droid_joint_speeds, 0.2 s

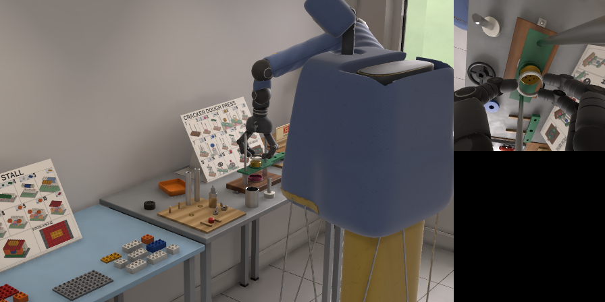R joints 104 43 -114 122 -71 -2 144, 650 -202 860, 5 2 -100, 92 39 6, 39, tips 0 -32 159, 15 32 161, -15 26 159. Torso joints 652. Base. Camera -1339 1729 1815, 71 -63 -32, -66 -75 0

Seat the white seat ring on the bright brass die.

[-0.01, -0.07, 0.00, 0.01, -0.04, -0.02, 0.08, 0.85, 0.000, 0.000, 0.000, 0.000, 0.000, 0.000, 0.000, 0.000, 0.000, 0.000, 0.000, 0.000, 0.00]
